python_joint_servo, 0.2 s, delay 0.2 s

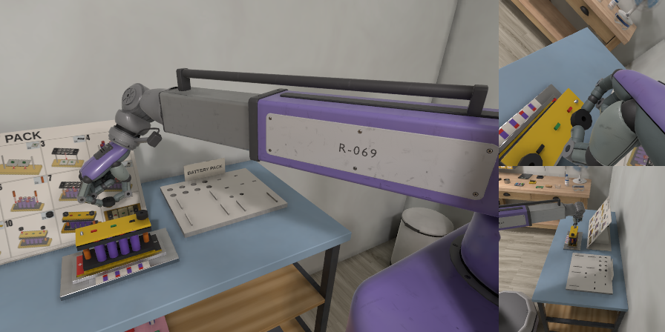R joints -26 88 183 35 -78 -76, 616 398 969, 0 -1 -100, -13 99 -1, 4, tips 19 29 105, 19 64 105, 7 33 70, -8 28 65, -17 31 56. Torso joints 691. Base. Camera -9 408 1317, 79 -45 -42, -50 -87 0
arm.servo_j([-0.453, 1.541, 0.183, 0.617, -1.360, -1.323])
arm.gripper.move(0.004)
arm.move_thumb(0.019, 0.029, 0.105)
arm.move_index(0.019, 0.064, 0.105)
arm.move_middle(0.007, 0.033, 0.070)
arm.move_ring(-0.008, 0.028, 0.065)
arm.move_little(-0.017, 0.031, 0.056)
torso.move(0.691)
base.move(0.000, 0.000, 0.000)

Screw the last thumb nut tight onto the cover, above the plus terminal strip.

arm.servo_j([-0.532, 1.514, 0.218, 0.633, -1.347, -1.355])
arm.gripper.move(0.000)
arm.move_thumb(0.019, 0.037, 0.101)
arm.move_index(0.020, 0.056, 0.101)
arm.move_middle(0.007, 0.032, 0.071)
arm.move_ring(-0.008, 0.028, 0.064)
arm.move_little(-0.016, 0.031, 0.057)
